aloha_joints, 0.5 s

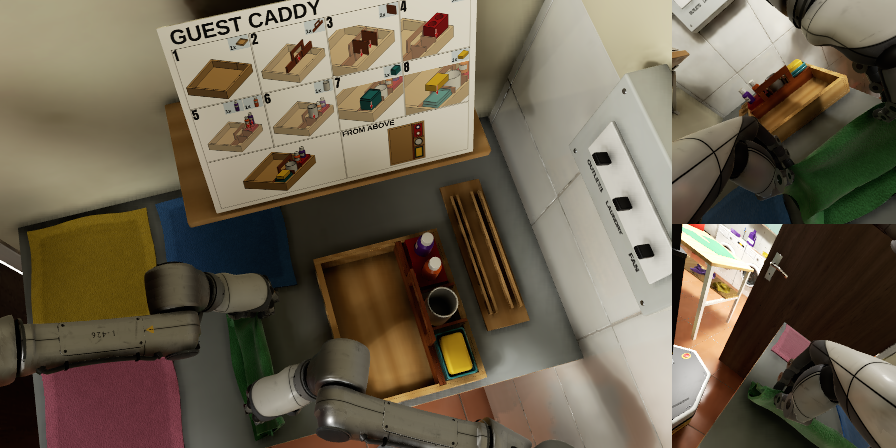R joints 53 37 -58 119 87 -65 -30, 467 30 941, -3 8 -100, -35 93 9, 0, tips 18 47 132, 25 62 135, 7 61 134, -11 58 131. L joints 92 52 -109 106 91 -21 1, 636 93 941, -1 4 -100, -35 94 4, 0, tips 18 -46 132, 24 -62 136, 6 -61 135, -11 -57 131. Torso joints 772. Base. Camera 415 -76 2083, 34 3 -94, 11 -99 1
[1.598, 0.899, -1.907, 1.858, 1.587, -0.363, 0.014, 0.00, 0.018, -0.046, 0.132, 0.024, -0.062, 0.136, 0.006, -0.061, 0.135, -0.011, -0.057, 0.131, 0.932, 0.651, -1.020, 2.075, 1.518, -1.127, -0.523, 0.00, 0.018, 0.047, 0.132, 0.025, 0.062, 0.135, 0.007, 0.061, 0.134, -0.011, 0.058, 0.131, 0.772, 0.000, 0.000, 0.000]

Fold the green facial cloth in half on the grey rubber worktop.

[1.647, 0.979, -1.836, 1.911, 1.714, -0.399, -0.070, 0.00, 0.020, -0.069, 0.121, 0.022, -0.043, 0.128, 0.006, -0.054, 0.132, -0.011, -0.057, 0.131, 1.038, 0.663, -0.981, 2.124, 1.569, -1.201, -0.410, 0.00, 0.020, 0.068, 0.122, 0.023, 0.047, 0.129, 0.006, 0.054, 0.131, -0.011, 0.057, 0.131, 0.773, 0.000, 0.000, 0.000]
